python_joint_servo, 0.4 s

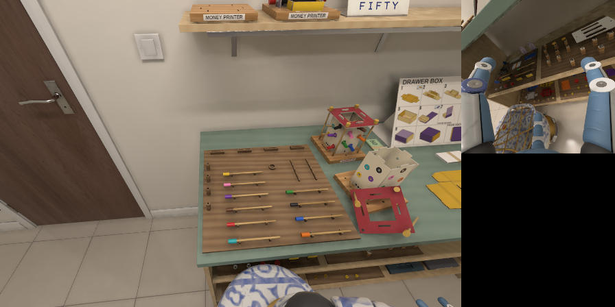R joints 97 73 -19 80 63 102 -13, 108 -418 671, 91 28 -31, -12 -54 -83, 142, tips 0 -82 147, 71 41 146, -71 41 146. Torso joints 376. Base. Head -2 43. Camera 23 148 1406, 73 -2 -68, -3 -100 0
arm.servo_j([1.700, 1.271, -0.339, 1.392, 1.102, 1.772, -0.226])
arm.gripper.move(0.142)
arm.move_thumb(0.000, -0.082, 0.147)
arm.move_index(0.071, 0.041, 0.146)
arm.move_middle(-0.071, 0.041, 0.146)
torso.move(0.376)
base.move(0.000, 0.000, 0.000)
head.move(-0.029, 0.753)

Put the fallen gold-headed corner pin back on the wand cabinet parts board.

arm.servo_j([1.699, 1.264, -0.340, 1.396, 1.102, 1.774, -0.224])
arm.move_middle(-0.070, 0.041, 0.146)
torso.move(0.335)
head.move(-0.030, 0.753)
